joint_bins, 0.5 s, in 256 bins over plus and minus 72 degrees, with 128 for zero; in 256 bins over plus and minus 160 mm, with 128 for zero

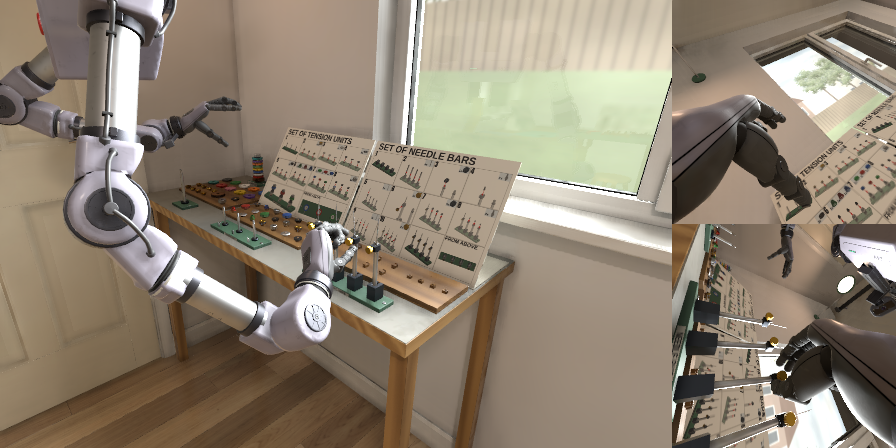R joints -20 22 66 -25 82 -20, 352 -313 124, 96 26 0, -21 79 58, 20, tips 15 29 124, 22 64 125, 5 64 126, -11 40 66, -27 38 60. L joints -58 15 135 1 29 -1, 289 257 298, 92 -15 -37, -34 20 -92, 96, tips 15 12 123, 26 -105 124, 5 -106 125, -16 -106 122, -40 -102 103. Torso joints 621. Base. Camera -16 -919 434, 46 81 -35, 87 -49 1

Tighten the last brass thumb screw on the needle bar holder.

105 150 169 96 68 74 53 128 128 128 128 128 128 128 128 128 128 128 128 128 128 128 128 128 128 128 128 128 255 128 128 128 128 128 128 128 128 128 128 128 128 128 128 128 128 128 128 128
